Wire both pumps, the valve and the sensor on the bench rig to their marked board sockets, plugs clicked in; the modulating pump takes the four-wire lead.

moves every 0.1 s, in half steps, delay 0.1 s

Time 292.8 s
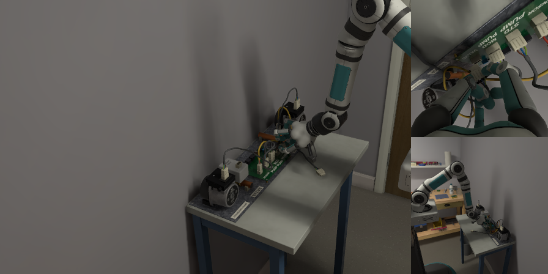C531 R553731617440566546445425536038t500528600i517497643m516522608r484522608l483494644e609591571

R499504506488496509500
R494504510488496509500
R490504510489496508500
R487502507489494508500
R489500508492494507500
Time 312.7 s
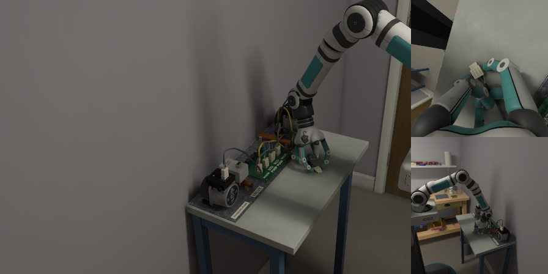C531 R579744597516588455469548582038t500528600i523493647m516522608r484522608l477493647e607605581

Ri487504493l513504493
Ri487504493l513504493
Ri487503492l513503492
Ri486501492l514501492
hold
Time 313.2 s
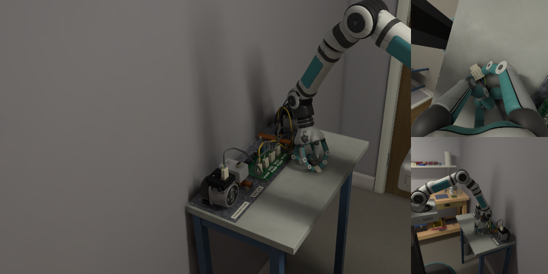C531 R579744597516588455469548582038t500528599i517497644m516522608r484522608l483497644e607605581

hold
hold
R500478491505504503500
R497458480511510504500
R495456465519516506500
R490466453527518508500
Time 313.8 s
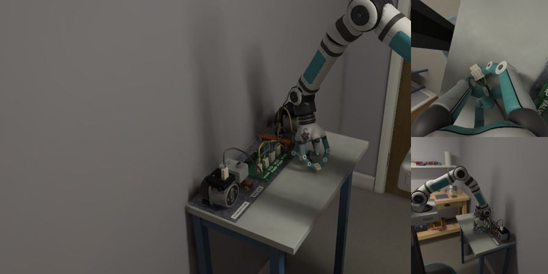C531 R578739594512591460473542586038t500528600i517497644m516522608r484522608l483497644e609599578

R485474446530516512500
R481478444531512518500
R481476448532506520500
R480472454532502520500
R478470462531498522500
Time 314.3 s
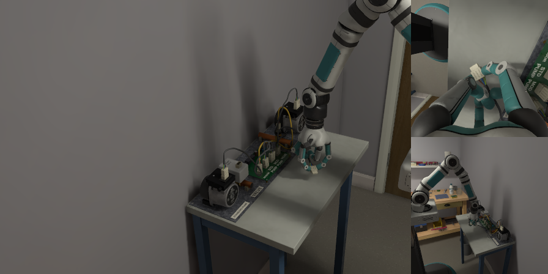C531 R572732581495599487479511597038t500528599i517497644m516522608r484522608l483497644e612581561

R475470470530496524500
R474468476528494523500
R472466480528492523500
R469468485529490521500
R469468490529486521500
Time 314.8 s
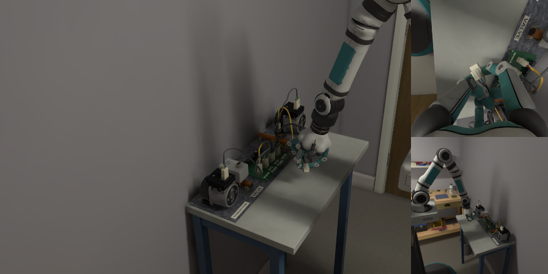C531 R564724574474595514475479594038t500528600i517497644m516522608r484522608l483496644e616571547

R467468493529482518500
R463468496530480517500
R466472499530478512500
R466474504529476509500
R463474509528476507500
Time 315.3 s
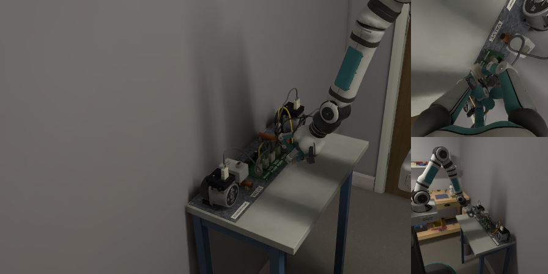C531 R554716574456584533464450579038t500528599i517497644m516522608r484522608l483495644e616569539

R464476512529476505500
R463478513530476500500
R463480513529476498500
R462482515531474499500
R460482519531476499500
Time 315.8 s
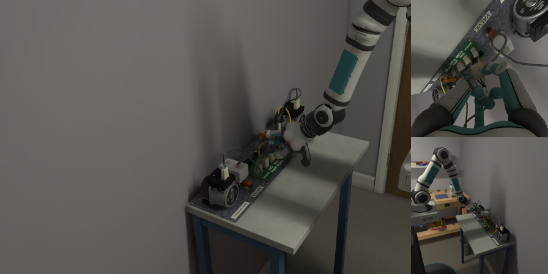C531 R542710577446573543449431552038t500528600i517497644m516522608r484522608l483494644e613570537

R452486524524482498500
R442490530517488498500
R438496534510494499500
R438500534
R450500527
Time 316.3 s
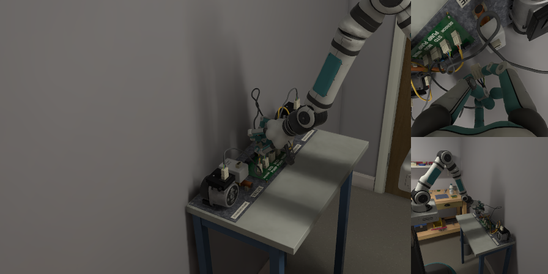C531 R526708585442566548442425532038t500528599i517498644m516522608r484522608l483494644e607575539

R468500521
R484498512
hold
hold
hold
R502498501
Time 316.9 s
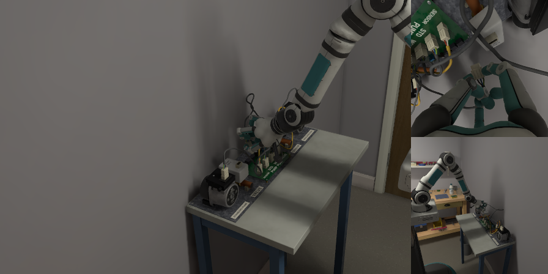C531 R520708589442566548442425533038t500528600i517498644m516522608r484522608l483494644e604578541

hold
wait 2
R495502497498496503500
R489508491495492504500
R483512486496490503500
R477512480497490501500
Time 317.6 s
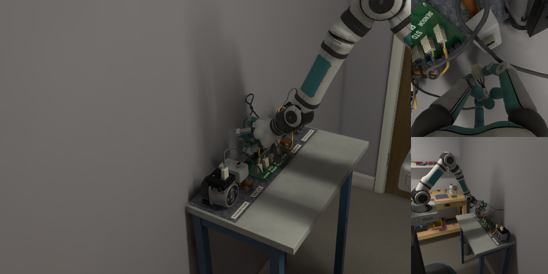C531 R518709588439566545443425532038t500528600i517498644m516522608r484522608l483494644e603579542

R477512476499490502500
R478510474499492502500
R485508478499492502500
R491506483496494503500
R494504490
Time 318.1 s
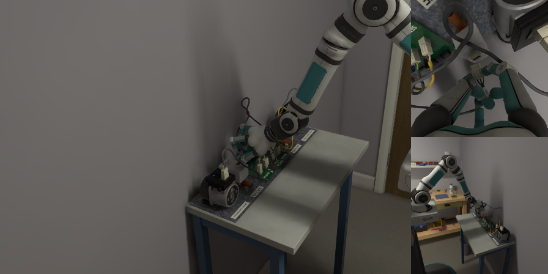C531 R511713582435566539441425528038t500528599i516498643m516522608r484522608l483493645e599582541

R497502494
hold
hold
hold
R503500499506498501500
